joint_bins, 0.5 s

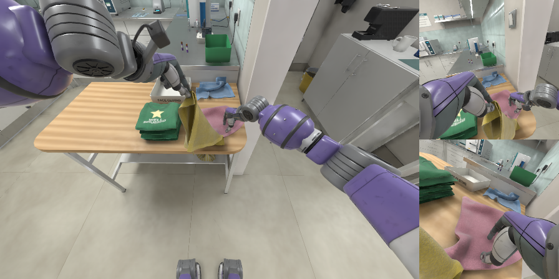R joints 76 28 -61 76 44 -51 38, 628 -80 820, -2 21 -98, 98 18 2, 19, tips 15 23 124, 15 71 126, 6 44 74, -10 40 66. L joints 122 53 -86 130 58 -67 96, 491 60 1094, 12 -43 -89, -99 -7 -10, 0, tips 15 -44 123, 16 -59 127, 7 -45 63, -11 -43 55. Torso joints 435. Base. Head 0 52. Camera 160 0 1311, 62 0 -78, 0 -100 0

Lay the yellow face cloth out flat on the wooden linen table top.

127 126 128 124 127 131 127 18 129 134 127 129 120 126 128 128 126 128 128 126 128 128 128 128 128 128 128 0 128 128 128 128 128 128 128 128 128 128 128 128 128 128 128 128 128 128
